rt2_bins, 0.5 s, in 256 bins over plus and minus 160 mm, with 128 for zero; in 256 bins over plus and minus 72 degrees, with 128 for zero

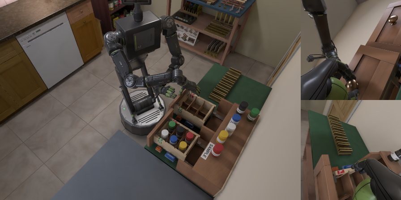R 533 99 161, 0 -1 -100, 39 92 -1, 96, tips 15 -12 122, 21 106 124, 4 106 125, -13 107 122, -28 104 102. L 479 41 85, 91 42 -1, -20 42 -88, 22, tips 17 -28 124, 24 -63 125, 6 -66 124, -10 -40 62, -21 -40 56. Base. Camera 1153 -557 1213, -53 30 -79, 50 86 -1

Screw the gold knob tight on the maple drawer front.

0 128 128 128 128 128 128 0 128 128 128 128 128 128 128 128 128 128 128 128 128 128 128 128 130 129 220 163 146 239 127 128 128 128 128 128 128 128 128 128 128 126 128 128 126 128 128 128
